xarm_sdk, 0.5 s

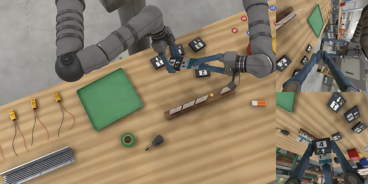R 438 -44 182, 40 14 -90, -60 79 -14, 64. L 507 15 214, -69 -60 -40, -40 -14 91, 0. Camera 889 -385 1257, -36 12 -92, 53 84 -10
right.set_servo_cartesian([437.9, -44.4, 182.1, -171.2, 23.9, -139.5])
right.set_gripper_position(438)
left.set_servo_cartesian([507.0, 15.3, 213.7, 113.7, -8.4, -52.5])
left.set_gripper_position(0)

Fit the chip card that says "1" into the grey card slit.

right.set_servo_cartesian([437.7, -44.3, 182.4, -171.2, 23.9, -139.5])
right.set_gripper_position(371)
left.set_servo_cartesian([497.7, 7.0, 207.9, 113.7, -8.4, -52.4])
left.set_gripper_position(3)
